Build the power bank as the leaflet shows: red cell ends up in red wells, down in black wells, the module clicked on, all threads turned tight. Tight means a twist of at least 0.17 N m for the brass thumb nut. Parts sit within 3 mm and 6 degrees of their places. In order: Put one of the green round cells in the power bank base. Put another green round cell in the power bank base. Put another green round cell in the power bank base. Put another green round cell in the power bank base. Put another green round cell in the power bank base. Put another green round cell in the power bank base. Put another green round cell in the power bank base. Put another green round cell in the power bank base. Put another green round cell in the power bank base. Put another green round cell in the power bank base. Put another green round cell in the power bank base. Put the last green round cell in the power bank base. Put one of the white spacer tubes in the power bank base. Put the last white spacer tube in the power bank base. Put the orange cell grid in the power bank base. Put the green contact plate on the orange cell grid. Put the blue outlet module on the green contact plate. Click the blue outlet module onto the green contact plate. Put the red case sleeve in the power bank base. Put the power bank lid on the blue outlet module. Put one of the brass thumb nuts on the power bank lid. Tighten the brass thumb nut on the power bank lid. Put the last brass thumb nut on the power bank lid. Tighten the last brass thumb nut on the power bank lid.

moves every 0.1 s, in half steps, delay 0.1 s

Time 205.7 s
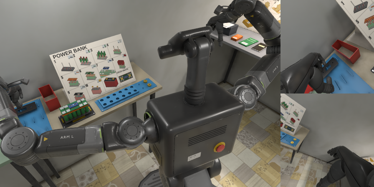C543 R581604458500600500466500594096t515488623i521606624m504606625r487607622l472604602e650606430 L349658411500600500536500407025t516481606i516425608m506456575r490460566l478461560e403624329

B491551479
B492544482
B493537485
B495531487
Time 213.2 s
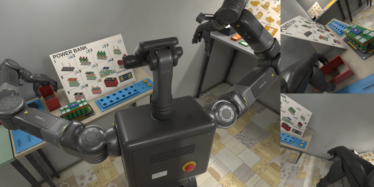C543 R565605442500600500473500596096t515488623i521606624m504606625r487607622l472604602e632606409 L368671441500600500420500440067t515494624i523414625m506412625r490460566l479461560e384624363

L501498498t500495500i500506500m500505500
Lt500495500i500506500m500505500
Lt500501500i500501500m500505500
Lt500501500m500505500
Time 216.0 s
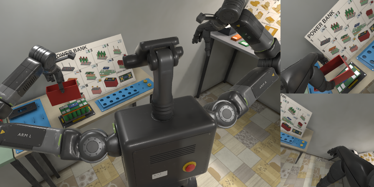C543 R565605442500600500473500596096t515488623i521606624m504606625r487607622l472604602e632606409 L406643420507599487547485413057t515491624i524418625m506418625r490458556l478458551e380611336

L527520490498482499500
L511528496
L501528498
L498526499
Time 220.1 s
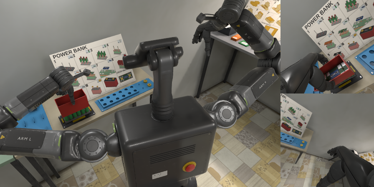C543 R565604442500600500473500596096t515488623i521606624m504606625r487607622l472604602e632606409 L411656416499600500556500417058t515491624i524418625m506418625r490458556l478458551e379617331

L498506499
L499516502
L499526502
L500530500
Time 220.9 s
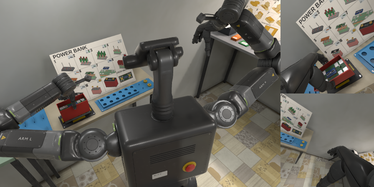C543 R565604442500600500473500596096t515488623i521606624m504606625r487607622l472604602e632606409 L411665416499600500555500417058t515491624i524418625m506418625r490458556l478458551e379620331

hold
hold
L500500500
L500504500
L500506500
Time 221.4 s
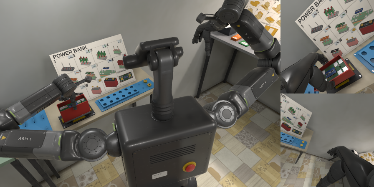C543 R565604442500600500473500596096t515488623i521606624m504606625r487607622l472604602e632606409 L411666416499600500556500417058t515491624i524418625m506418625r490458556l478458551e379620331

L500508500
L500508500t499487500r500499500
L501508498
L503508500
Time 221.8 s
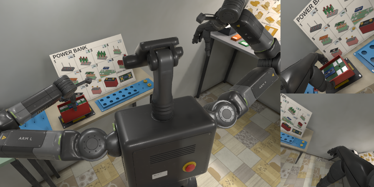C543 R565604442500600500473500596096t515488623i521606624m504606625r487607622l472604602e632606409 L411667416499600500555500417058t515491624i524418625m506418625r490458556l478458551e379621331

L502508501
L500506500
hold
hold
Lt500493500i500504500m500503500
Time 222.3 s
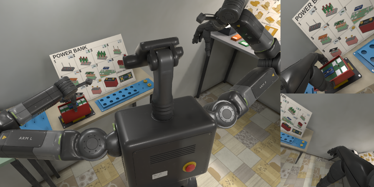C543 R565604442500600500473500596096t515488623i521606624m504606625r487607622l472604602e632606409 L411669416499600500556500417059t514492625i524418625m506418626r490457556l478458551e379621331

Lt500501500i500501500m500501500
Li500499500m500499500
L501500498t500502500i500498500m500498500
L501488498t500502500i500497500m500497500
L501470498t500503500i500497500m500497500
L500450500t500505500i500493500m500493500r500501502l500500502e503482500
L493440502r500502506l500501503e502478497
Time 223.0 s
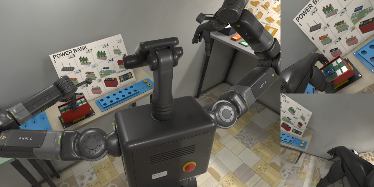C543 R565604442500600500473500596096t515488623i521606624m504606625r487607622l472604602e632606409 L411666416499600500555500417065t514495625i524414625m506414626r490457556l478458551e379620331

L457446508r500501505l501503504
L416462515r500501503l501502505
L387480520501498498500r500500502l500500503
L379494521r500500502l500500503
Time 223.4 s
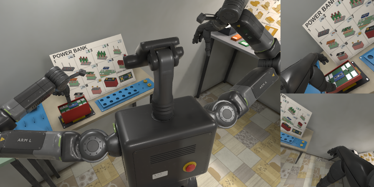C543 R566604442500600500473500596096t515488623i521606624m504606625r487607622l472604602e632606409 L400656419500600500556500417074t514498625i524409625m506409626r490459562l479461556e379620327

L376506519502498501500t501500500r500500502
L378516516r500500502l501501502
L379530511r500500502
L381542508r500500502
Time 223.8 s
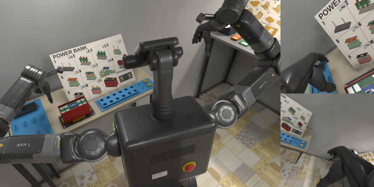C543 R565604442500600500473500596096t515488623i521606624m504606625r487607622l472604602e632606409 L376658422500600500556500417074t515498625i524409625m506409626r490459564l479461559e379624325

L385550503
L386556502r500501501
L389556504e496498515
L395556503e496494525
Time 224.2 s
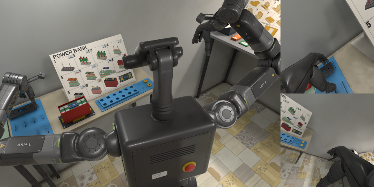C543 R565604442500600500473500596096t515488623i521606624m504606625r487607622l472604602e632606409 L353669423500600500556500417074t515498625i524409625m506409626r490460566l479461559e379625326

L418552503e495492526
L443550499
L473528502
hold
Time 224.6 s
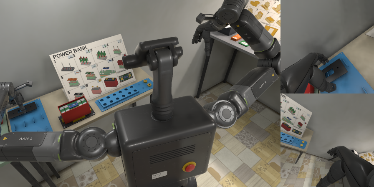C543 R565604442500600500473500596096t515488623i521606624m504606625r487607622l472604602e632606409 L337679424500600500556500417074t515498625i524409625m506409626r490460566l479461559e378624331

L502498501502500501500
hold
hold
hold
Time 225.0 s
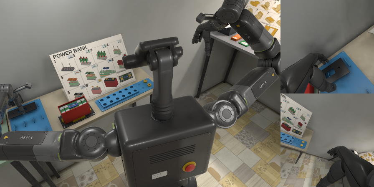C543 R565604442500600500473500596096t515488623i521606624m504606625r487607622l472604602e632606409 L337680424500600501556501417074t515498625i524409625m506409626r490460566l479461559e378624331

hold
hold
hold
hold
L503496500
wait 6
L503502500
L504508501
L504516501
L503520500
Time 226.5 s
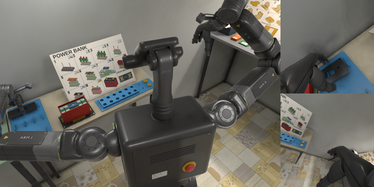C543 R565604442500600500473500596096t515488623i521606624m504606625r487607622l472604602e632606409 L337681424500600501556501417074t515498625i524409625m506409626r490460566l479461559e378624331

L501516498
hold
hold
Lt500499500i500504500m500503500
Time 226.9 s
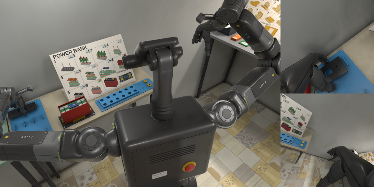C543 R565604442500600500473500596096t515488623i521606624m504606625r487607622l472604602e632606409 L337684424500600501556501417074t515498625i524409625m506409626r490460566l479461559e378625331

Lt500497500i500506500m500505500
Li500506500
Lt500497500i500506500m500505500
Lt500497500i500506500m500505500
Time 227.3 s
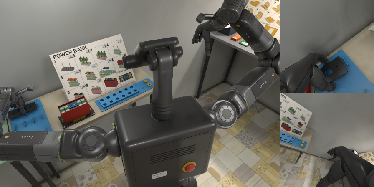C543 R565604442500600500473500596096t515488623i521606624m504606625r487607622l472604602e632606409 L337684424500600501556501417066t515495625i524416625m506414626r490460566l479461559e378625331

Lt500497500i500505500m500505500
Lt500497500i500505500m500505500
Lt500501500i499500500m500505500
Li500501500m500501500
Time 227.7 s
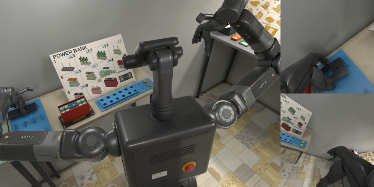C543 R565604442500600500473500596096t515488623i521606624m504606625r487607622l472604602e632606409 L337684424500600501556501417060t515495625i524420625m506419626r490460566l479461559e378625331

Lt500497500r500500499l500499499
Li500501500r500499498
Lt500496500l500499498
Li500502500m500501499r500499498
L503490500m500502499
L503482500
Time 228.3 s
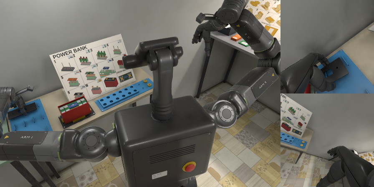C543 R565604442500600500473500596096t515488623i521606624m504606625r487607622l472604602e632606409 L337684424500600501556501417060t515494625i524420625m506419625r490459564l479460557e378625331

L501464498r500500499
L506448499
L534438498500502500500
L567438498
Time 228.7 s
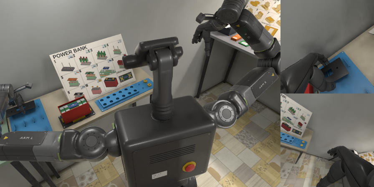C543 R565604442500600500473500596096t515488623i521606624m504606625r487607622l472604602e632606409 L338677424500600501556501417060t515494625i524420625m506419625r490459563l479460557e378624329

L590446497
L598454496
L602460497
L601464496
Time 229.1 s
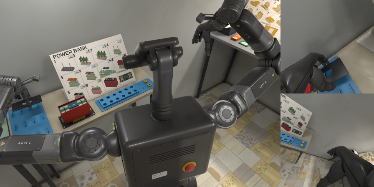C543 R565604442500600500473500596096t515488623i521606624m504606625r487607622l472604602e632606409 L355667424499600501556501417060t515494625i524420625m506419625r490459563l479460557e379625324

L602464497
L604468495
L605474494e502488507
L604482488e501486508
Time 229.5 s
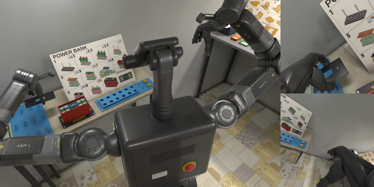C543 R565604442500600500473500596096t515488623i521606624m504606625r487607622l472604602e632606409 L376660423499600501556501417060t515494625i524420625m506419625r490459563l479460557e379624324

L606488485e502486511
L608494483498502499500e501484516
L606498482e500480520
L604500481
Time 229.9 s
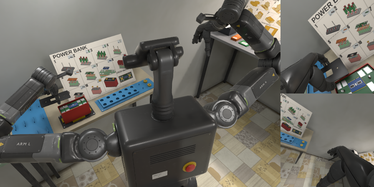C543 R565605442500600500473500596096t515488623i521606624m504606625r487607622l472604602e632606409 L396658420499600501555501417060t515494625i524420625m506419625r490459563l479460557e379621327

L586510482
L564518488
L533516492
hold
